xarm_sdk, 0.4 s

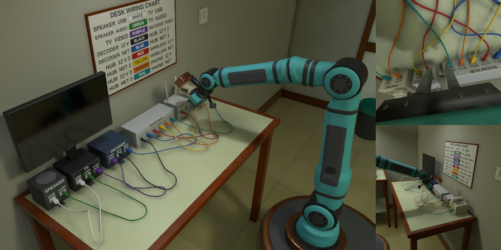R 583 -460 111, 37 -33 -87, 66 75 0, 31. Base. Camera 723 928 915, -8 -84 -54, -100 9 0
arm.set_servo_cartesian([583.5, -460.4, 111.4, 179.9, 29.7, 138.8])
arm.set_gripper_position(238)
base.move(0.0, 0.0, 0.0)

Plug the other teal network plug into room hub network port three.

arm.set_servo_cartesian([479.0, -444.1, 121.8, 180.0, 27.2, 138.8])
base.move(0.2, -0.2, 0.0)
